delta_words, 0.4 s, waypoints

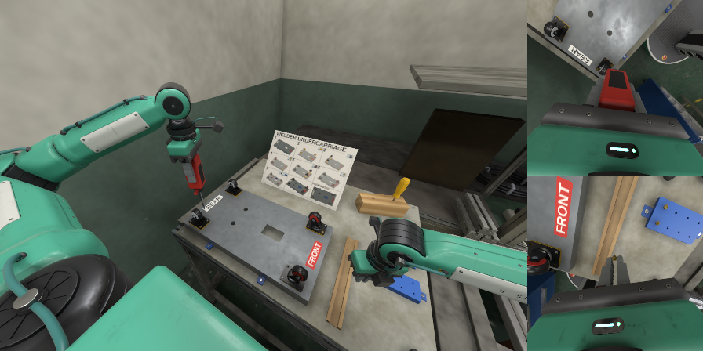R 273 524 225, 0 99 10, 100 0 -3, 8. L -210 313 431, -1 100 1, -1 1 -100, 42. Base. Camera 640, 0 60 80, 100 0 0

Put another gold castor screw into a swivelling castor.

R left 144 up 26 near 20 tipaway 0 close 8 L up 1 close 10 B500500500
